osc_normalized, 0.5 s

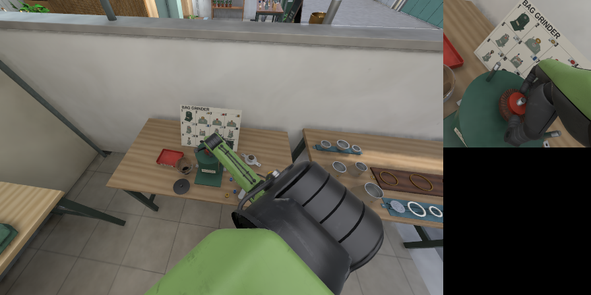R 529 -311 205, 0 0 -100, 89 -46 0, 27, tips 16 18 107, 16 76 107, 6 43 74, -10 40 66. Base. Head -40 53. Camera 106 -47 893, 46 -39 -80, -64 -77 0

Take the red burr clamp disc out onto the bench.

[0.000, 0.000, 0.000, 0.000, 0.000, 0.000, 0.80, 0.003, 0.073, 0.004, 0.008, -0.063, 0.002, 0.000, 0.000, 0.000, 0.000, 0.000, 0.000, 0.000, 0.000, 0.000, 0.000, 0.000]
